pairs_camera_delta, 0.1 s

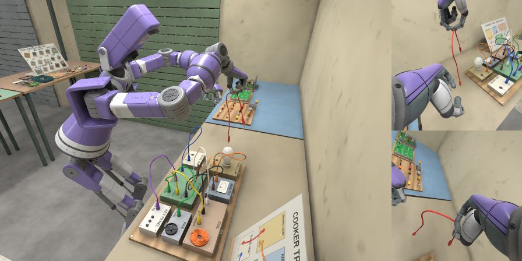R 187 -160 1002, 11 91 40, 88 -28 38, 0, tips 17 41 107, 19 54 108, 6 45 64, -10 43 56. L 82 -144 1196, -23 95 21, -80 -31 52, 13, tips 17 -27 107, 17 -67 107, 6 -43 74, -10 -40 66. Base. Camera 694, 1 -86 -50

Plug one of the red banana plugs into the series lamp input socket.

R: position x=-18 y=-25 z=-8 rotation rx=+3.1 ry=-1.4 rz=+0.5 thumb thumb_x=+1 thumb_y=+6 thumb_z=-4 index index_x=+1 index_y=-5 index_z=-3 middle middle_x=+0 middle_y=+0 middle_z=+0 ring ring_x=-1 ring_y=+0 ring_z=+0 | L: position x=+29 y=+43 z=+0 rotation rx=+0.0 ry=+0.0 rz=-0.4 grip=+1 thumb thumb_x=+0 thumb_y=+0 thumb_z=+0 index index_x=+0 index_y=+0 index_z=+0 middle middle_x=+0 middle_y=+0 middle_z=-1 ring ring_x=+0 ring_y=+0 ring_z=+0
